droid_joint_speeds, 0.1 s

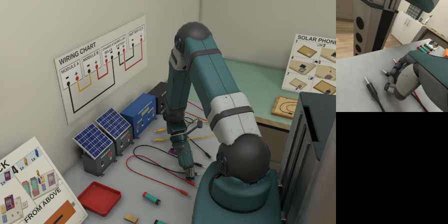R joints 58 54 109 58 -155, 201 -274 -3, -27 -5 -96, -22 98 1, 0, tips 18 35 106, 19 56 107, 7 43 67. Torso joints 686. Base. Camera 110 553 811, 18 -82 -54, -98 -22 0

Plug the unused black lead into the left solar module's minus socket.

[-0.01, -0.06, 0.03, 0.02, 0.00, 1.00, 0.010, 0.060, -0.030, 0.010, -0.050, -0.030, 0.000, 0.000, 0.000, 0.000, 0.000, 0.000, 0.00]
